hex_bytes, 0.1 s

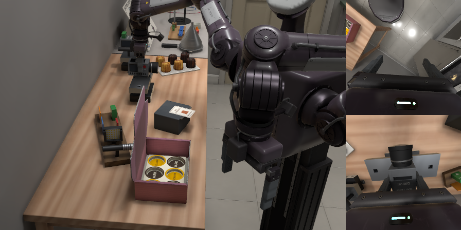R -124 742 1620, 0 100 0, -7 0 -100, 54. L 154 518 593, 0 100 0, 50 0 -87, 110. Base. Camera 886, 1 52 85, 100 -2 0

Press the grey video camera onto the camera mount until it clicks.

80180081A8008008009F9800800800800800800000800800800
